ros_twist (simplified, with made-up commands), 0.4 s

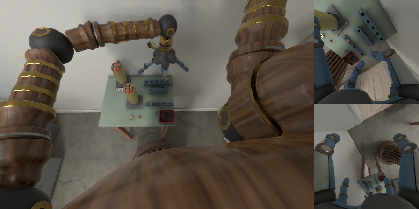R 108 -752 427, 0 0 -100, 0 100 0, 195, tips 0 -110 179, 109 0 179, 0 109 179, -109 0 179. L 537 -247 247, -1 1 -100, 95 -30 -1, 27, tips 0 24 178, 145 0 158, 0 -23 179, -146 0 158. Base. Camera 94 -28 832, 39 -16 -91, -37 -93 0

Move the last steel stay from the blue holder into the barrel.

right_twist: {linear: {x: 0.000, y: 0.001, z: 0.001}, angular: {x: 0.00, y: 0.00, z: 0.00}}
right_gripper: {position: 0.195}
right_thumb: {thumb_x: 0.000, thumb_y: 0.000, thumb_z: 0.000}
right_index: {index_x: 0.000, index_y: 0.000, index_z: 0.000}
right_middle: {middle_x: 0.000, middle_y: 0.000, middle_z: 0.000}
right_ring: {ring_x: 0.000, ring_y: 0.000, ring_z: 0.000}
left_twist: {linear: {x: -0.001, y: -0.055, z: -0.082}, angular: {x: -0.01, y: 0.01, z: 0.01}}
left_gripper: {position: 0.027}
left_thumb: {thumb_x: 0.000, thumb_y: 0.000, thumb_z: 0.000}
left_index: {index_x: 0.000, index_y: 0.000, index_z: 0.000}
left_middle: {middle_x: 0.000, middle_y: 0.000, middle_z: 0.000}
left_ring: {ring_x: 0.000, ring_y: 0.000, ring_z: 0.000}
cmd_vel: {linear: {x: 0.000, y: 0.000}, angular: {z: 0.000}}
